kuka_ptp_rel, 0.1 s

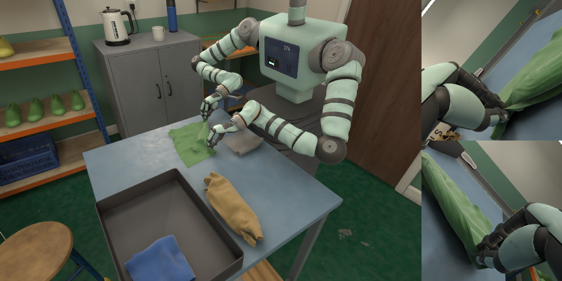R joints 48 48 -75 139 22 -115 125, 413 -104 33, 44 3 -90, 90 7 44, 0, tips 13 32 105, 19 41 105, 4 40 105. L joints 42 39 -60 122 11 -94 104, 497 79 27, 49 -5 -87, -86 8 -50, 0, tips 14 -33 105, 18 -43 106, 5 -41 104. Torso joints 201. Base. Camera 858 672 576, -41 -68 -60, -85 52 -1

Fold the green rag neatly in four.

R: PTP_REL {A1 -0.01, A2 -0.03, A3 0.20, A4 0.15, A5 0.23, A6 -0.19, A7 -0.08}
R: SET_thumb({thumb_x -1.3, thumb_y -8.8, thumb_z 4.5})
R: SET_index({index_x 1.4, index_y 8.2, index_z 3.8})
R: SET_middle({middle_x -0.2, middle_y 6.5, middle_z 2.4})
L: PTP_REL {A1 0.00, A2 0.06, A3 0.17, A4 0.21, A5 0.20, A6 -0.14, A7 -0.11}
L: SET_thumb({thumb_x -1.2, thumb_y 9.1, thumb_z 4.5})
L: SET_index({index_x 0.6, index_y -8.3, index_z 4.1})
L: SET_middle({middle_x -0.1, middle_y -6.2, middle_z 1.7})
